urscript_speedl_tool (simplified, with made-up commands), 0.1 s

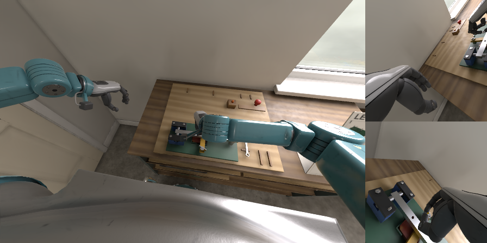R 67 480 264, 0 100 0, -5 0 100, 0, tips 18 36 106, 19 57 108, 6 45 63. L -258 388 329, 0 100 0, -49 0 -87, 33, tips 15 -23 124, 23 -70 126, 7 -71 126. Base. Camera 587, 0 84 53, 100 0 0

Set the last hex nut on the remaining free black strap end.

right: speedl(in_tool([0.194, -0.066, 0.022, 0.01, 0.02, -0.14]), a=5)
right: rq_move(255)
right: set_thumb([0.000, 0.000, 0.000])
right: set_index([0.000, 0.000, 0.000])
right: set_middle([0.000, 0.000, 0.000])
left: speedl(in_tool([0.000, 0.000, 0.000, 0.00, 0.00, 0.00]), a=5)
left: rq_move(167)
left: set_thumb([0.000, 0.000, 0.000])
left: set_index([0.000, 0.000, 0.000])
left: set_middle([0.000, 0.000, 0.000])
set_base([0.000, 0.000, 0.00])
